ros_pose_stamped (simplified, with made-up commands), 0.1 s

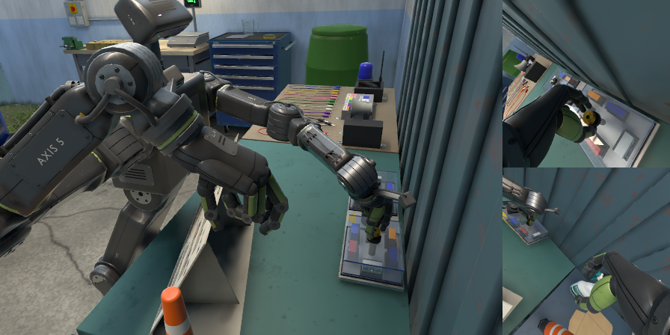R 403 -419 383, 0 0 -100, 97 26 0, 46, tips 15 16 124, 24 77 126, 6 77 125, -10 40 66, -21 39 59. L 597 -20 97, -1 0 -100, -43 -90 1, 32, tips 15 -23 125, 24 -71 126, 6 -71 125, -10 -40 66, -21 -39 60. Base. Camera 543 -759 660, -30 83 -48, 95 31 -5
right_pose: {position: {x: 0.4035, y: -0.4191, z: 0.3826}, orientation: {x: 0.608, y: 0.794, z: -0.001, w: 0.001}}
right_gripper: {position: 0.0459}
right_thumb: {thumb_x: 0.0150, thumb_y: 0.0164, thumb_z: 0.1243}
right_index: {index_x: 0.0235, index_y: 0.0772, index_z: 0.1256}
right_middle: {middle_x: 0.0059, middle_y: 0.0773, middle_z: 0.1252}
right_ring: {ring_x: -0.0100, ring_y: 0.0400, ring_z: 0.0661}
right_little: {little_x: -0.0210, little_y: 0.0390, little_z: 0.0594}
left_pose: {position: {x: 0.5968, y: -0.0197, z: 0.0967}, orientation: {x: 0.975, y: -0.222, z: -0.003, w: 0.003}}
left_gripper: {position: 0.0324}
left_thumb: {thumb_x: 0.0150, thumb_y: -0.0232, thumb_z: 0.1248}
left_index: {index_x: 0.0240, index_y: -0.0707, index_z: 0.1256}
left_middle: {middle_x: 0.0064, middle_y: -0.0705, middle_z: 0.1255}
left_ring: {ring_x: -0.0097, ring_y: -0.0405, ring_z: 0.0660}
left_little: {little_x: -0.0214, little_y: -0.0388, little_z: 0.0597}
base: {forward: 0.0000, left: 0.0000, turn_left: 0.000}

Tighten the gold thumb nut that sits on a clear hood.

right_pose: {position: {x: 0.4033, y: -0.4197, z: 0.3823}, orientation: {x: 0.608, y: 0.794, z: 0.000, w: 0.002}}
right_thumb: {thumb_x: 0.0151, thumb_y: 0.0156, thumb_z: 0.1243}
right_index: {index_x: 0.0236, index_y: 0.0773, index_z: 0.1256}
right_ring: {ring_x: -0.0101, ring_y: 0.0403, ring_z: 0.0658}
right_little: {little_x: -0.0207, little_y: 0.0390, little_z: 0.0596}
left_pose: {position: {x: 0.5967, y: -0.0202, z: 0.0966}, orientation: {x: 0.975, y: -0.222, z: -0.003, w: 0.003}}
left_gripper: {position: 0.0212}
left_thumb: {thumb_x: 0.0150, thumb_y: -0.0292, thumb_z: 0.1248}
left_index: {index_x: 0.0240, index_y: -0.0647, index_z: 0.1256}
left_middle: {middle_x: 0.0064, middle_y: -0.0655, middle_z: 0.1255}
left_ring: {ring_x: -0.0097, ring_y: -0.0406, ring_z: 0.0653}
left_little: {little_x: -0.0212, little_y: -0.0388, little_z: 0.0597}
base: {forward: 0.0001, left: 0.0001, turn_left: 0.000}
